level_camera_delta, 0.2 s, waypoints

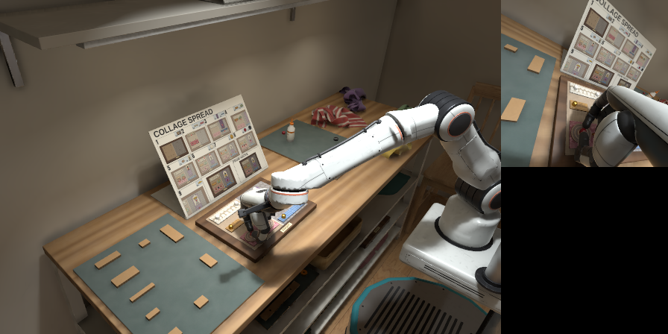R 29 757 804, 0 100 0, -41 -1 91, 0, tips 24 51 154, 26 81 156, 9 64 91, -15 61 80, -31 59 73. Base. Camera 790, 1 54 84, 100 -3 0

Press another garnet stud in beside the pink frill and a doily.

R501510500500500500499t502513495i502487494m500500499r500500499l500501499 B500500500
